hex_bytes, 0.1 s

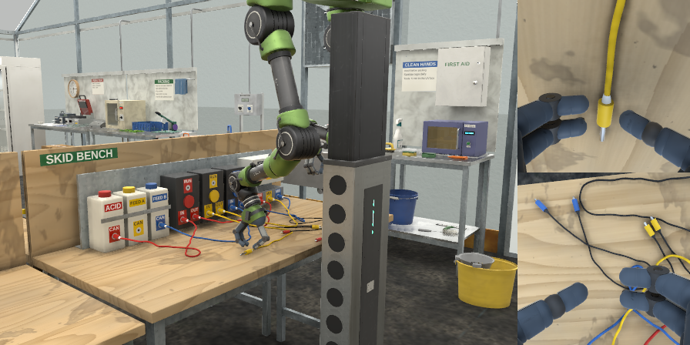R 258 344 2093, 19 97 -17, -65 0 -76, 27, tips 0 -23 129, 12 22 130, -12 21 131. L -32 527 1636, -13 99 -7, 81 7 -58, 27, tips 0 22 129, 12 -21 130, -12 -22 130. Base. Camera 546, 0 16 99, 100 0 0

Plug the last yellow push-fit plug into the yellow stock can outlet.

800800800800800800C798008008008008008008008008008037FF822800800800C98800800800800800800800800800800800800
